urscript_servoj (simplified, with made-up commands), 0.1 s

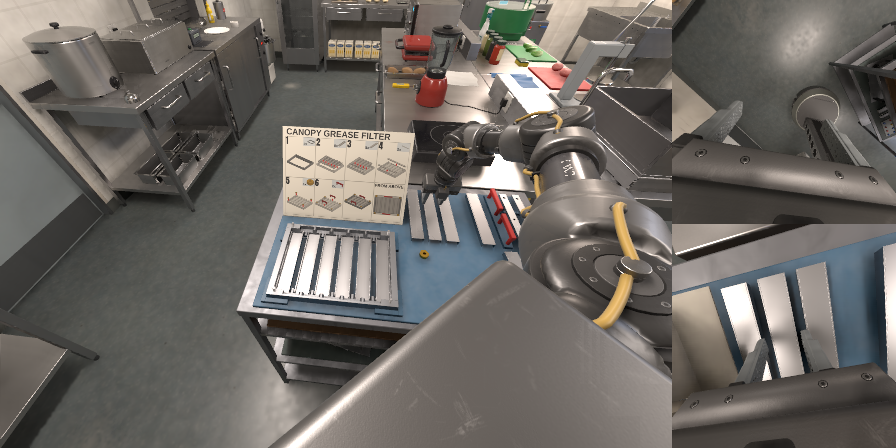R joints 80 68 -115 61 -47 3 -50, 482 -718 61, 19 -17 -97, -65 -76 0, 47. L joints -28 125 23 116 -68 23 136, 418 475 325, 0 0 -100, 0 -100 0, 110. Torso joints 906. Base. Head -35 48. Camera 115 -45 700, 55 -38 -74, -57 -82 0
right: servoj([1.4018, 1.1870, -2.0034, 1.0627, -0.8128, 0.0535, -0.8776])
right: rq_move(146)
left: servoj([-0.4942, 2.1739, 0.4061, 2.0227, -1.1784, 0.3938, 2.3678])
left: rq_move(0)
set_torso([0.906])
set_base([0.000, 0.000, 0.0000])
set_head([-0.6113, 0.8374])

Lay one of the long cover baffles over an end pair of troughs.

right: servoj([1.3742, 1.1708, -2.0034, 1.0365, -0.7895, 0.0656, -0.8755])
left: servoj([-0.4951, 2.1748, 0.4064, 2.0219, -1.1781, 0.3943, 2.3677])
set_base([0.000, 0.000, -0.0003])
